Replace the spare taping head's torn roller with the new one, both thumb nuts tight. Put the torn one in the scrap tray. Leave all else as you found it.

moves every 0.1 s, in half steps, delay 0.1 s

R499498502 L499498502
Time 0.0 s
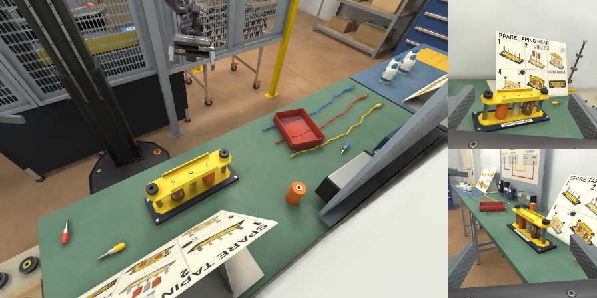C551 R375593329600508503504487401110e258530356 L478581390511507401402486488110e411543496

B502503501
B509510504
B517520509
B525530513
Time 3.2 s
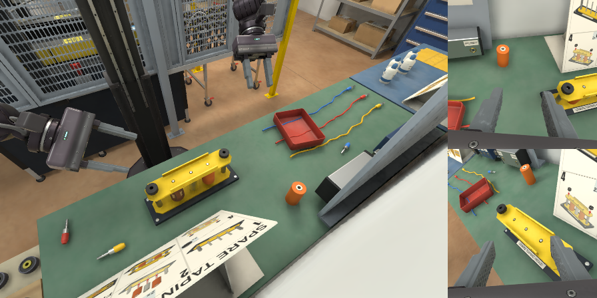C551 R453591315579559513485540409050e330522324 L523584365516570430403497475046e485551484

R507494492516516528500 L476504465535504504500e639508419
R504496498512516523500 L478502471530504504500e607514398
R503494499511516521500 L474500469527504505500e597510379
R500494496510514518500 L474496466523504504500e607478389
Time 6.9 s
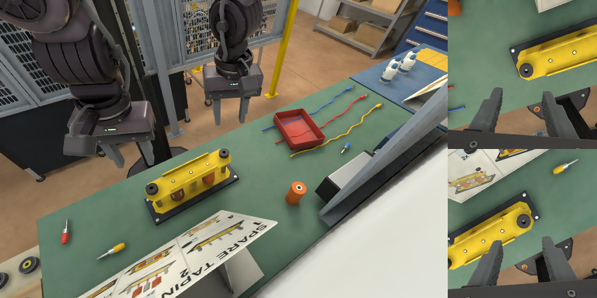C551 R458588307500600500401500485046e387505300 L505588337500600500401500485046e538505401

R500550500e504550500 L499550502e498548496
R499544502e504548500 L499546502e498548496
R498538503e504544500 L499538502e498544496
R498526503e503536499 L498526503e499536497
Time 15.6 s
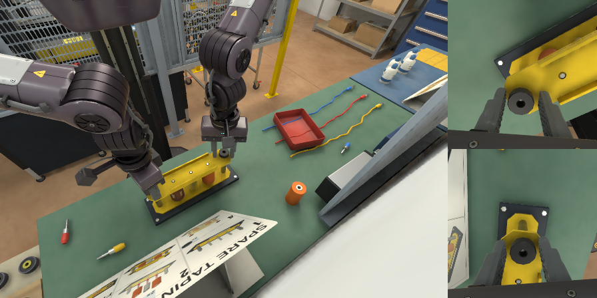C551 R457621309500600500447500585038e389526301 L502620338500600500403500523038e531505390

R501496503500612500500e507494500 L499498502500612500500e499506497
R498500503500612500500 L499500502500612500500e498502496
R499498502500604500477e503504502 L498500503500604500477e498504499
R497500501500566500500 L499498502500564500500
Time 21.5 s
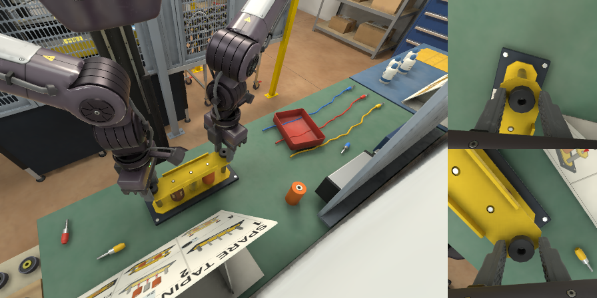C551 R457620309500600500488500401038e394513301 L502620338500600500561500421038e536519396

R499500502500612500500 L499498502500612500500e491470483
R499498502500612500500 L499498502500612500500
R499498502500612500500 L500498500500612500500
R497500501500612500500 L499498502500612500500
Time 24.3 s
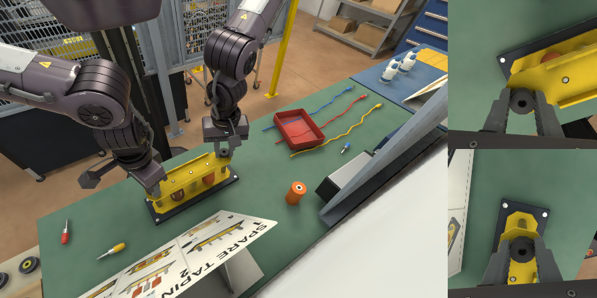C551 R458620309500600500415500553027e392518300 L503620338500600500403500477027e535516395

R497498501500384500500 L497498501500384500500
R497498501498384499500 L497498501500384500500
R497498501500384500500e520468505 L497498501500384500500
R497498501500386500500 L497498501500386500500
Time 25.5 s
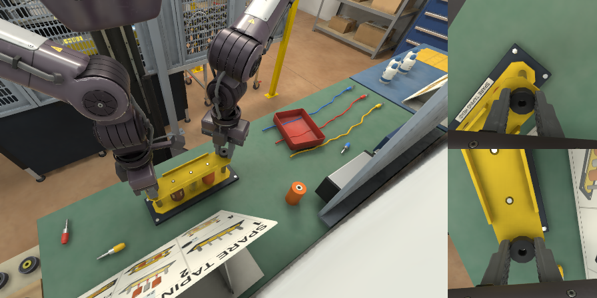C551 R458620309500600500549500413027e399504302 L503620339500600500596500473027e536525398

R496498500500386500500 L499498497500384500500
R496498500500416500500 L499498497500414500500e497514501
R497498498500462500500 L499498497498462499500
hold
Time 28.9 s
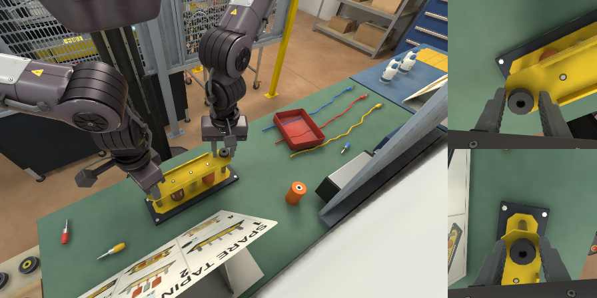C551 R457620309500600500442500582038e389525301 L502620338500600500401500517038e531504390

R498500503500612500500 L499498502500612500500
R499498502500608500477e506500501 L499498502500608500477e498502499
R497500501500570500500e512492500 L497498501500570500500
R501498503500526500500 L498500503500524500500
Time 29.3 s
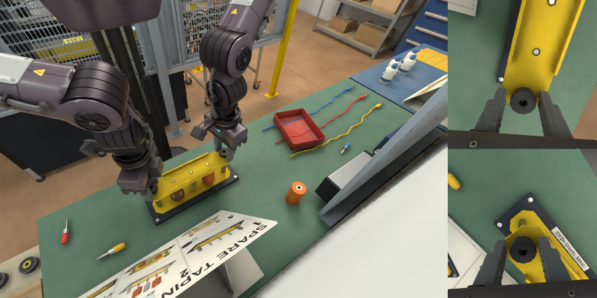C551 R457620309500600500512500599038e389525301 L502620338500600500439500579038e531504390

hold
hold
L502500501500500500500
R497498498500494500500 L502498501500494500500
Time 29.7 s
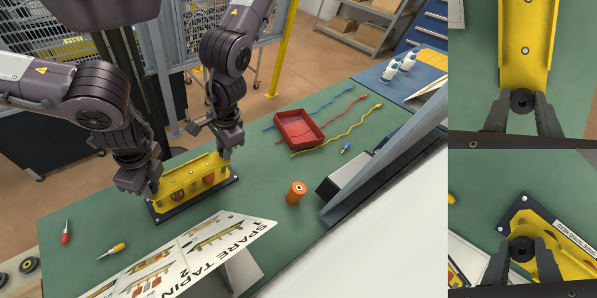C551 R458620309500600500523500597027e389524301 L502620338500600500448500585027e531504390

R498498499500456500500 L500498500500456500500
R497498501497410501500 L500498500500410500500
R497498501498388499500e513472498 L499498502500388500500
R497498501500384500500 L499498502500384500500
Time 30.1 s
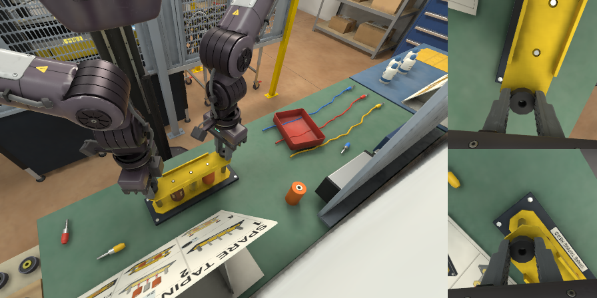C551 R458620309500600500478500598027e391521300 L502620338500600500416500554027e533509392

R497498501498384499500 L499498502500384500500
R497498501498384499500e513472501 L499498502500384500500
R497498501500384500500 L499498502498386499500
R497498501500384500500 L498498503498386499500
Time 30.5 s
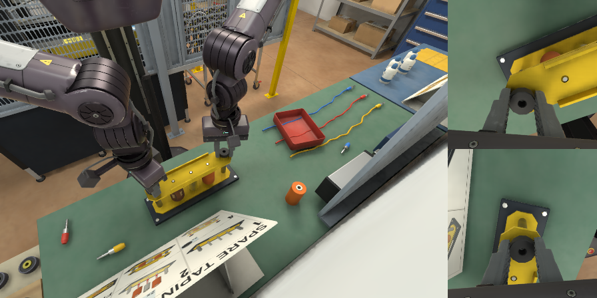C551 R458620309500600500416500555027e392516300 L503620338500600500402500479027e535514394

R497498501498384499500e519468504 L496498502500384500500e501524505
R497498501500384500500 L496498502500384500500
R497498501500384500500 L497498501500384500500
R497498501500384500500 L496498500500384500500
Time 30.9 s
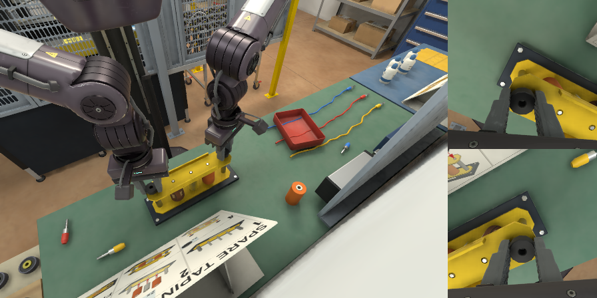C551 R458620309500600500405500470027e396509301 L503620338500600500453500412027e536520397

R497498501500384500500 L496498500498384499500
R497498501500386500500e513484505 L496498500500386500500e497516501
R497498501500386500500e506496501 L496498500500386500500e497498493
R497496501500384500500e503498502 L497498498500384500500e495498492
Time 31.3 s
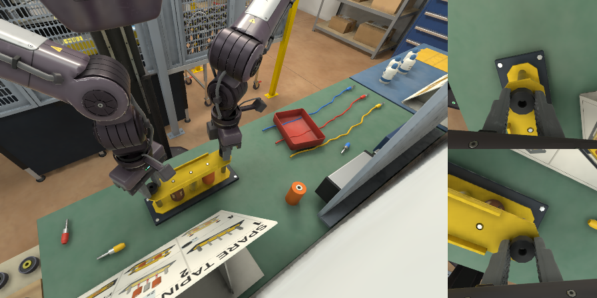C551 R458620309500600500472500404027e399504302 L503620339500600500548500412027e537525398

R496496500500384500500e503500502 L497498498500384500500e495500492
R497496501500384500500e500504500 L497498498500384500500e498500496
R497496501500384500500e500504500 L497498498500384500500e497496493
R497496501500384500500e502498501 L498498496500384500500
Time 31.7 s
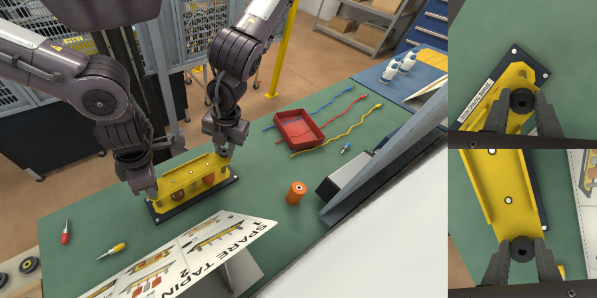C551 R458620309500600500557500418027e399504302 L503620339500600500598500482027e537525398

R497496501500384500500 L498496496500384500500
R497496501500390500500 L499496497500388500500e496518500
R498494499500428500500 L499496497498428499500
R497494501 L499494497498474499500
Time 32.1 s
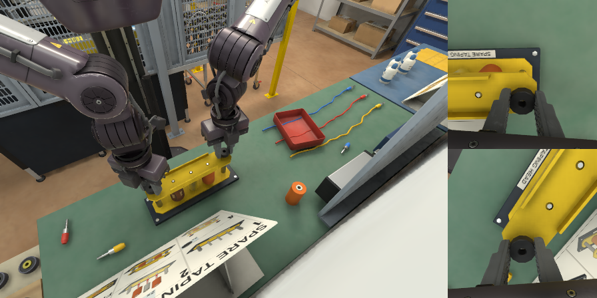C551 R458619309500600500599500486027e401500304 L502619339500600501580500560027e536528399

R497496501500496500500
R497498501
L498498503
hold
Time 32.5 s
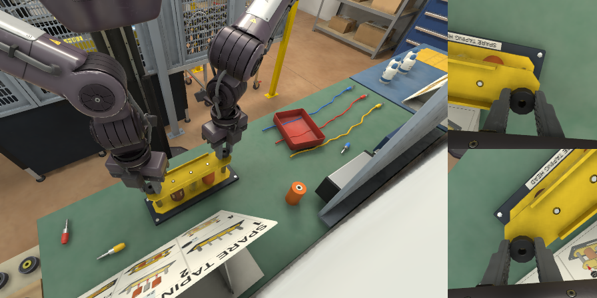C551 R457619309500600500600500491027e401499304 L503619338500600500577500564027e536528399

hold
hold
hold
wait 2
R493480503500502500500 L499478506500502500500e502480497
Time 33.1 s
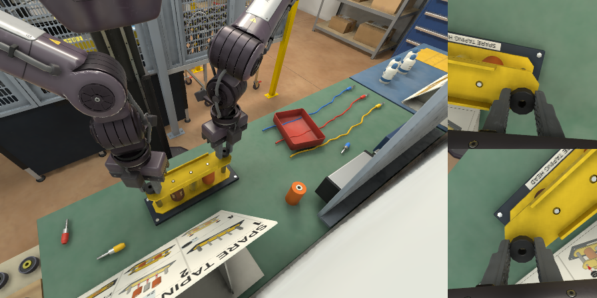C551 R457619309500600500600500491027e401499304 L503619338500600500577500564027e537528399

R484462504500510500500 L500462516500510500500e510460503
R449470507500540500500 L501470545500540500500e521448524
R415490514500572500500e411522477 L504490575500574500500e526456543
R400502515500588500500e384556476 L507502586500588500500e527470556
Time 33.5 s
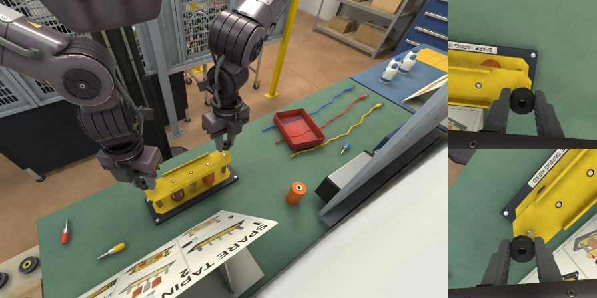C551 R450613310500600500595500470027e388498301 L503614345500600500589500545027e541518405

R400512513500588500500e387556487 L507512583500588500500
R416534508500574500500e420550497 L506532569500572500500
R438558507500554500500e445560502 L507556555500552500500e505528531
R465586505499528502500e480568502 L505586535502530501500e498550511
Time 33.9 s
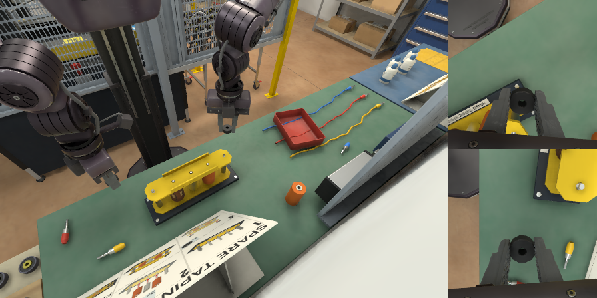C551 R432617312501600500565499424027e371507300 L505617360500600499600500492027e544516414

R485602502500508500500e513564501 L502604515500510500500e489556491
R495594501 L501596505e485550482
R497574501500500500500 L501574503e487536483
R498550503 L498550503e489526487
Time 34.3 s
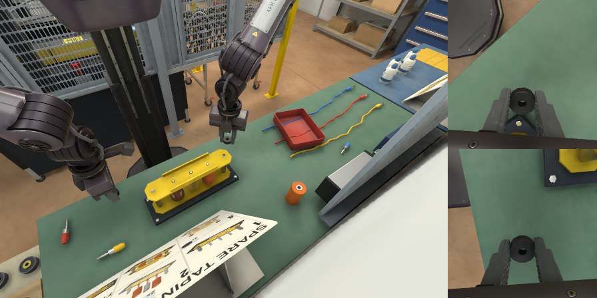C551 R427639313499600500555500416027e372523300 L506640364500600500598500479027e542529413

R498530503e507526504 L496530502
R499514502 L499514502
hold
hold
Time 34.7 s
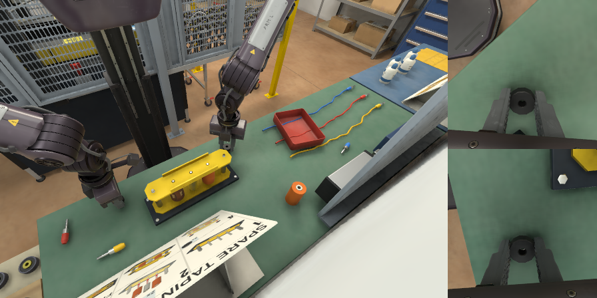C551 R427645313500600500555500416027e373526301 L506645365500600500598500479027e542531413

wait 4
L499498502
hold
R499500502
hold
R499500502500500500523 L499500502500500500523
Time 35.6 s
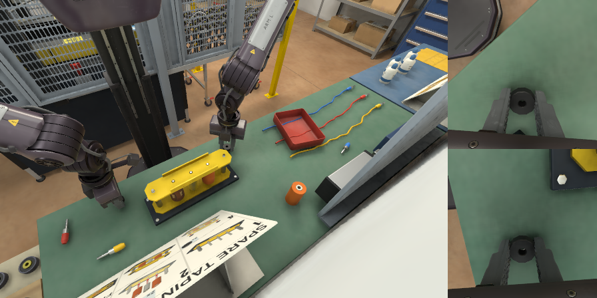C551 R427645313500600500555500416027e373526301 L506645365500600500598500479027e542531413

hold
hold
hold
L500498500
hold
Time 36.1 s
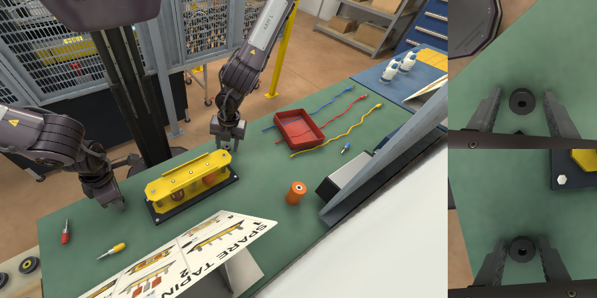C551 R427645313499600500555500416050e373526301 L506646365500600500598500479050e542531413

R498494503 L499492502
R498476503 L499474502
R499452502 L499450502
R500424500 L499418502
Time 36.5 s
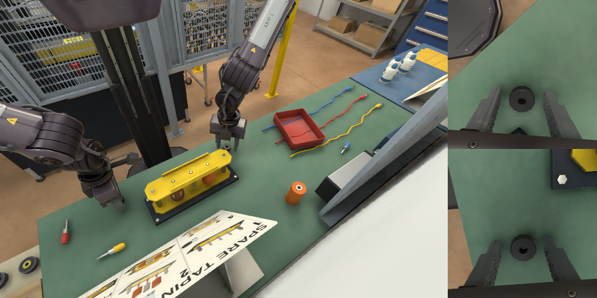C551 R427643313499600500555500416050e372525300 L506643364500600500598500479050e542530413

R501404503500500500526 L499394502e514446515
R502392504 L503382502
R510390503501500498500 L508388502500510500508
R543410509504500493500 L512426503495548497500
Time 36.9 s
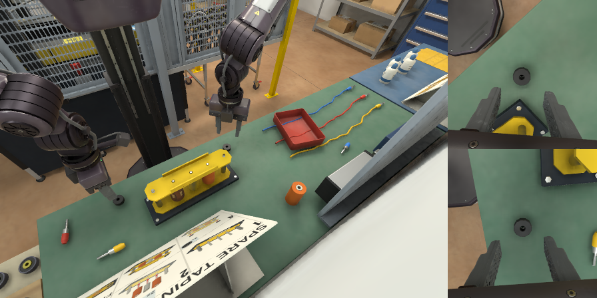C551 R428621313500600500555500416058e364512300 L506618364500600499598500478050e546517420

R579436516510500487500 L515462502488586493500
R606470521513500482500e555494493 L519478500486604492500e505478535
R618494524514500480500 L522482499487606487500e504478540
R620502525514500480500 L523482500486606485500e505484543
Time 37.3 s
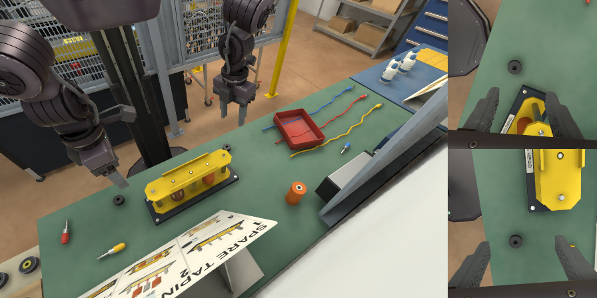C551 R446610316511599507555500416076e374510299 L510610364502599490565491425058e547511428

R617506525514500480500 L520482502488606481500e502488548
R615512526512500479500 L520482502487602478500e501490545
R604522525511500481500 L519484500488594477500e499494546
R571544521507500488500 L514488499491576480500e497496536
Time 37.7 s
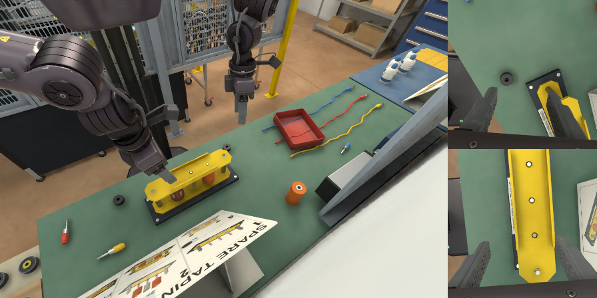C551 R472612321525595517555500416076e389517300 L515606364503597478492478403058e548509439

R537560515 L509490501494550487500e498496522
R517554510 L502494501497524493500
R508534507499500497464 L498496499498508496500
R500518504
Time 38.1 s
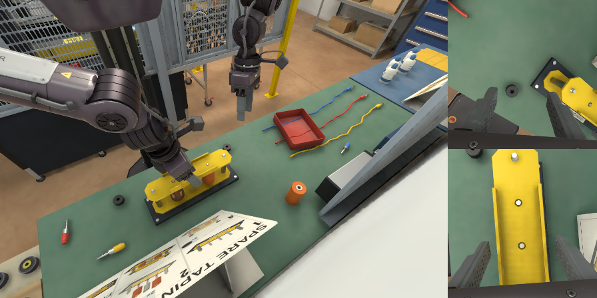C551 R481623324528594519555501416076e395524302 L517605364504596473459476412058e547509443

hold
hold
R497498501
L497500501
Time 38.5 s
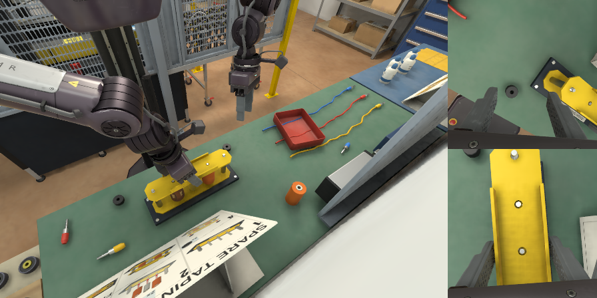C551 R481624324529594519555500417056e395524302 L517605364504596472459476412058e547509443

hold
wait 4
L496498500
hold
hold
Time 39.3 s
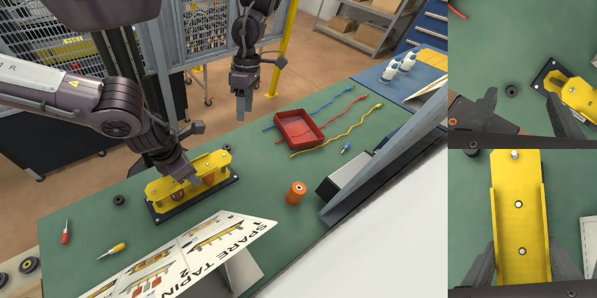C551 R481624324529594519555500417056e395524302 L517605364504596472459476412058e547509443

R497496501 L497498501
R497486501
R497472501
R497456501
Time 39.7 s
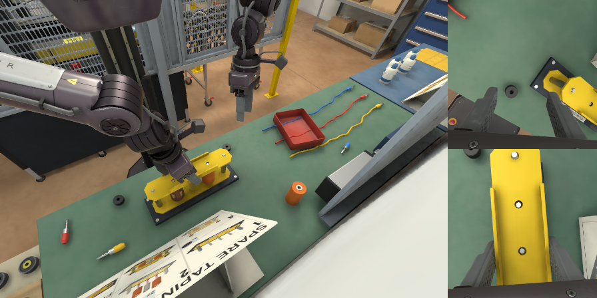C551 R481622324529594519555500417056e395523301 L517605364504596472459476412058e547509443

R489444498 L494498499500502500500
R453448489 L484500488501510498500
R416460478 L470504473500524496500
R391476468 L448508451498540492500
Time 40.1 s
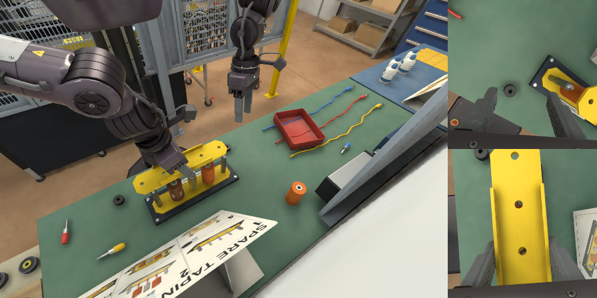C551 R475612323529594518555499416056e389518300 L515605362503596472454477414058e548509441

R380486466 L432510434497554489500
R379490468 L425514427498562487500e487496385
R383492470 L419514424497566486500e477496386
R383490470 L419514424495566485500e468502390
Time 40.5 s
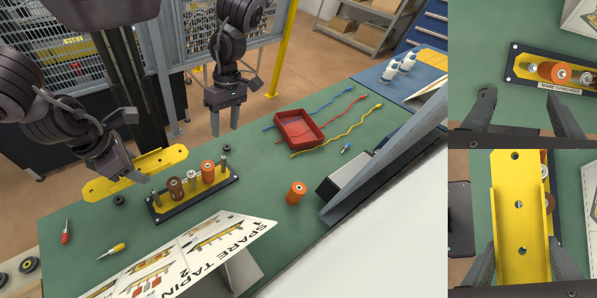C551 R446609315529594519555500416056e357514302 L498609345498595470417482447058e545508415

R385490471 L421514425492566486500e462506396
R389490471 L421512425492566486500e455506404
R399490475 L422512424492566486500e447504406
R422494482 L428514429492562486500
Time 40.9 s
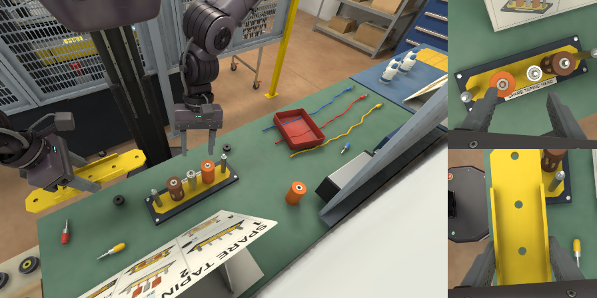C551 R422607308529594519555499417056e335512313 L480612327493594468401491495058e534509393

R449496488 L437512437491554488500
R478496494 L455508455492540490500
L471504471494526494500
L487500487498514496500
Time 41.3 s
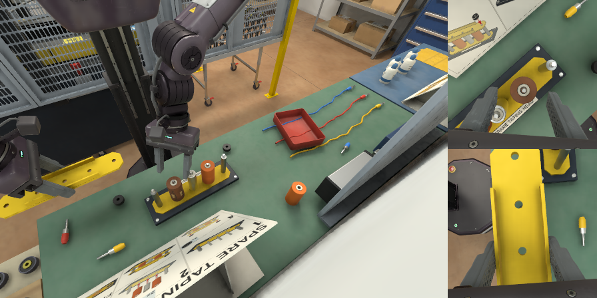C551 R414607306529594519555500417056e330512317 L470614317490593466403499526058e526510383

L496498500498504499500
L500498504
hold
hold
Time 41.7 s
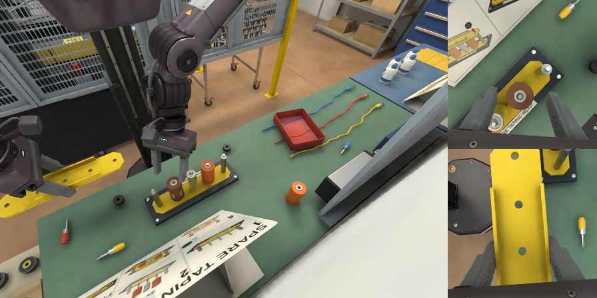C551 R415607306529594519555500417056e330512317 L469614316490593466404500529058e525510382

hold
L502498504
R502498504 L504498505
L504498505
hold
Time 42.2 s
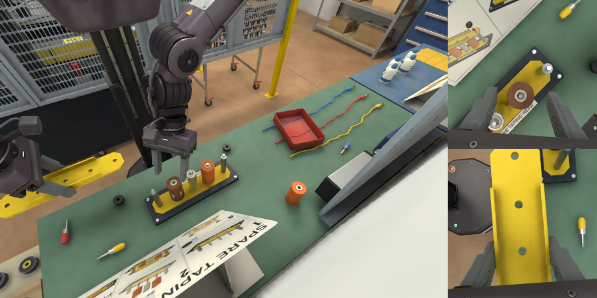C551 R415607306529594519555500417056e330512317 L469614316490593465404500529058e525510382

hold
hold
L500520500
L500542500
L500556500
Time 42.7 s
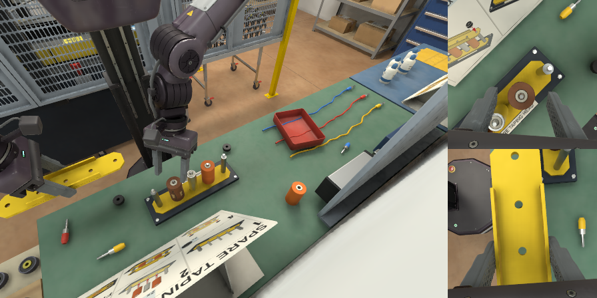C551 R415607306529594519555500417056e330512317 L469618316489593466404500529058e524513381

L500560500
L501554503
L501542505
L500520504
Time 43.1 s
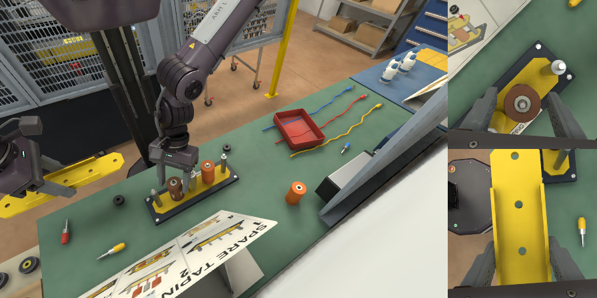C551 R415607306529594519555500417056e330512316 L469630315490593466404500529058e522521380

L501504503e492498493
Le494496494
L499498502500500500467
L501498503
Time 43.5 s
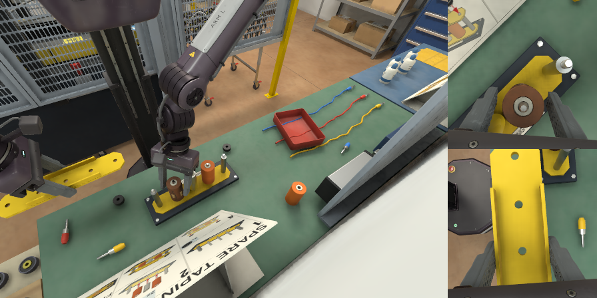C551 R415607306529594519555500417056e330512317 L469632315490593465404500529058e521520379

R501496503
hold
hold
hold
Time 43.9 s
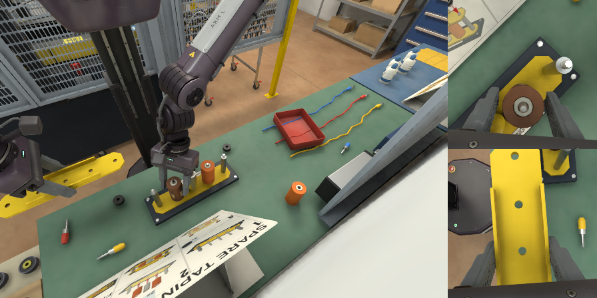C551 R415607306529594519555500417056e330512317 L469632315490593466404500529040e521520379

hold
hold
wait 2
L501476503
L501450503
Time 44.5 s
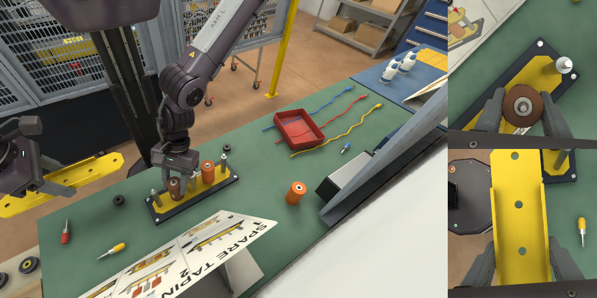C551 R415607306529594519555500417056e330512317 L469630315490593466404500529039e522519379

L501428503
L501416503
L501410503
L506410506500498500500
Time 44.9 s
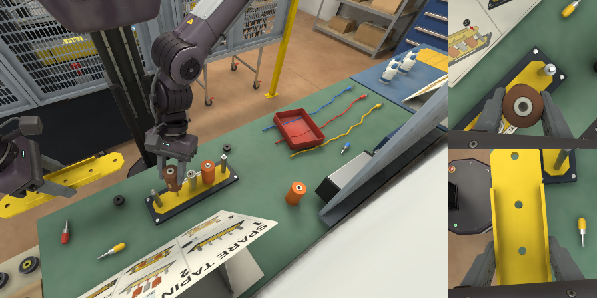C551 R415607306529594519555500417056e330512317 L469613315490593465404500529039e525509382

L535426528502486501500e524454530
L567444551506474501500e542460555
L590468567508466502500e548476568
L604484576508460502500e547488574
